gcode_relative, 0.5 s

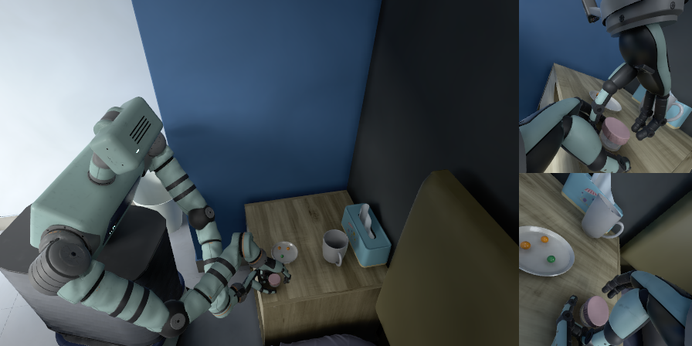R 627 42 518, 0 -1 -100, 100 -1 0, 62, tips 13 2 104, 20 76 105, 5 77 105. L 623 42 495, 94 16 -29, 16 -99 0, 40, tips 13 -3 104, 13 -76 105, 5 -36 63. Base. Camera 719 -598 1546, -15 74 -65, 98 17 -3

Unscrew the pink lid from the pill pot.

T1 G91 G1 X0.9 Y-1.1 Z-5.1 A0.5 B0.1 C0.0 S48.5
T1 M100 (thumb) 0.0 10.9 0.1
T1 M100 (index) -0.5 -6.9 0.5
T1 M100 (middle) 0.0 -6.5 0.0
T2 G91 G1 X-0.6 Y0.3 Z-1.5 A0.0 B0.0 C0.0 S27.0
T2 M100 (thumb) 0.1 -11.8 0.0
T2 M100 (index) 0.0 11.5 0.0
T2 M100 (middle) 0.0 0.0 -0.9
